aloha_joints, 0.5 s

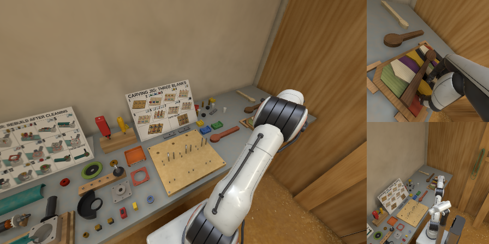R joints 71 39 75 -13 37 -3, 330 -718 36, 0 5 -100, 26 -96 -5, 23, tips 21 35 177, 22 96 178, 9 63 90, -14 60 80, -31 59 72. Torso joints 469. Base. Camera 14 113 672, 66 -36 -66, -48 -88 0
[1.231, 0.683, 1.311, -0.220, 0.641, -0.050, 0.17, 0.021, 0.035, 0.177, 0.022, 0.096, 0.178, 0.009, 0.063, 0.090, -0.014, 0.060, 0.080, -0.031, 0.059, 0.072, 0.469, 0.000, 0.000, 0.000]

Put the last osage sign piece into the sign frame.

[1.222, 0.636, 1.411, -0.253, 0.514, 0.043, 0.07, 0.021, 0.036, 0.177, 0.022, 0.095, 0.178, 0.009, 0.063, 0.089, -0.015, 0.061, 0.079, -0.030, 0.058, 0.073, 0.469, 0.000, 0.000, 0.000]
